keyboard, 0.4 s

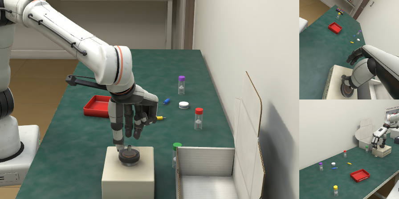R -56 567 1036, 1 100 -1, 31 0 95, 58, tips 27 31 176, 34 111 178, 9 111 178, -14 57 94, -30 55 84. Camera 1472, 0 40 92, 100 -1 0

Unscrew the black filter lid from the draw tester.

> d14 r2 s48 z15 thumb -3 -7 0
